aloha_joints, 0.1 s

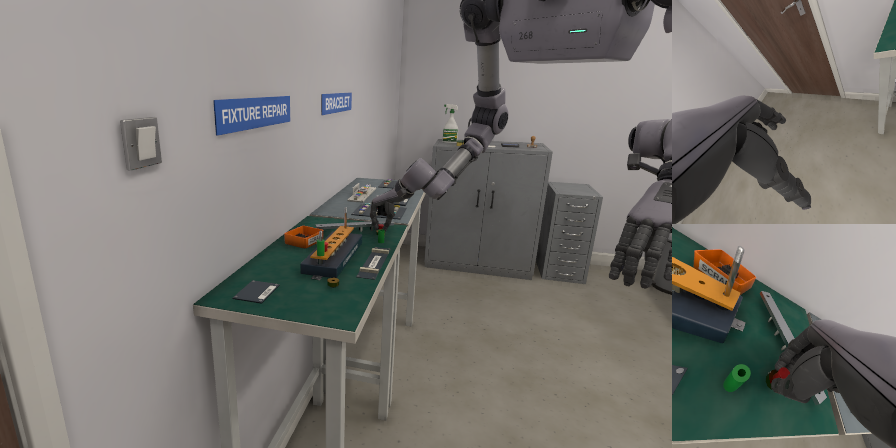R joints -32 8 89 -42 -56 104, 194 -425 35, 2 -7 -100, 26 -96 7, 11, tips 15 33 124, 21 59 125, 5 59 125, -11 40 66, -27 38 60. L joints -20 22 121 13 -63 12, 381 348 206, 0 0 -100, -100 0 0, 96, tips 15 12 123, 26 -105 124, 5 -106 125, -16 -106 122, -40 -102 103. Torso joints 680. Base. Camera 1158 557 476, -59 -75 -30, -79 62 1
[-0.345, 0.382, 2.111, 0.231, -1.098, 0.217, 1.00, 0.015, 0.012, 0.123, 0.026, -0.105, 0.124, 0.005, -0.106, 0.125, -0.016, -0.106, 0.122, -0.040, -0.102, 0.103, -0.567, 0.135, 1.549, -0.735, -0.974, 1.813, 0.12, 0.015, 0.033, 0.124, 0.021, 0.059, 0.125, 0.005, 0.059, 0.125, -0.011, 0.040, 0.066, -0.027, 0.038, 0.060, 0.680, 0.000, 0.000, 0.000]

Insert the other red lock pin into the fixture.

[-0.345, 0.382, 2.111, 0.231, -1.098, 0.217, 1.00, 0.015, 0.012, 0.123, 0.026, -0.105, 0.124, 0.005, -0.106, 0.125, -0.016, -0.106, 0.122, -0.040, -0.102, 0.103, -0.567, 0.135, 1.549, -0.735, -0.974, 1.813, 0.00, 0.015, 0.039, 0.122, 0.021, 0.057, 0.124, 0.005, 0.056, 0.124, -0.011, 0.040, 0.066, -0.027, 0.038, 0.059, 0.680, 0.000, 0.000, 0.000]
